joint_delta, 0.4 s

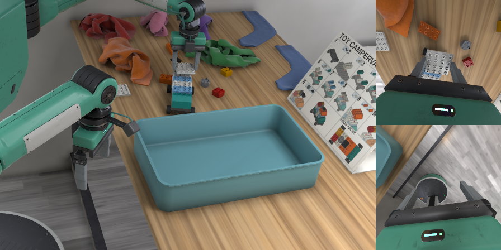R joints 104 48 -88 114 -76 98 -113, 506 -204 226, 0 0 -100, 0 -100 0, 110. L joints 91 81 -91 100 -90 90 -47, 511 542 102, 0 0 -100, 91 41 0, 63. Torso joints 570. Base. Camera 891 -1080 1025, -17 80 -57, 96 27 10

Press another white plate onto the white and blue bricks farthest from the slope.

R501500499501500499500500 L509485488524508494464490 B500500500
